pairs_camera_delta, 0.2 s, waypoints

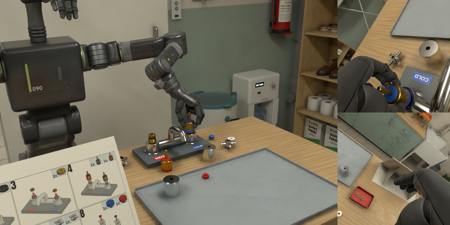R -280 -276 965, 3 94 34, 47 29 -84, 96, tips 15 -12 123, 21 106 124, 4 106 125, -13 107 122, -28 104 102. L 72 40 1236, 4 94 34, -99 -2 15, 26, tips 16 -28 124, 24 -69 125, 6 -70 125, -10 -41 62, -21 -39 56. Camera 1402, -4 -94 -34

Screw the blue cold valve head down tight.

R: position x=+0 y=+0 z=+1 rotation rx=-0.1 ry=+0.0 rz=+0.0 | L: position x=+0 y=-1 z=+1 rotation rx=+0.4 ry=+18.1 rz=+7.1 grip=-15 thumb thumb_x=+2 thumb_y=-26 thumb_z=-9 index index_x=-2 index_y=+14 index_z=-3 middle middle_x=+0 middle_y=+16 middle_z=-5 ring ring_x=+0 ring_y=+0 ring_z=-2 little little_x=+1 little_y=-1 little_z=-1
